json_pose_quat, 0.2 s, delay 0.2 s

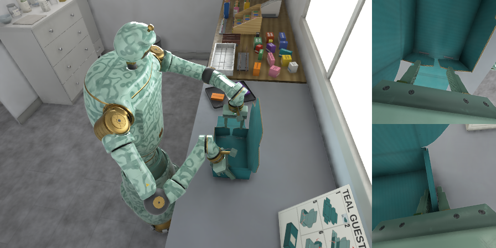R 533 -171 30, 56 -6 -82, 9 -99 14, 17. L 517 75 83, 0 0 -100, -100 -4 0, 64. Base. Camera 509 -737 927, -20 67 -72, 98 21 -7
{"right": {"position": [0.533, -0.171, 0.030], "rotation": [0.053, 0.953, 0.063, 0.292], "gripper": 0.017}, "left": {"position": [0.517, 0.075, 0.083], "rotation": [0.000, -0.720, 0.694, -0.003], "gripper": 0.064}, "base": [0.000, 0.000, 0.000]}

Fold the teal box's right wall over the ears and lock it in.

{"right": {"position": [0.534, -0.175, 0.012], "rotation": [0.062, 0.954, 0.065, 0.288], "gripper": 0.021}, "left": {"position": [0.515, 0.076, 0.078], "rotation": [0.001, -0.723, 0.691, 0.003], "gripper": 0.066}}
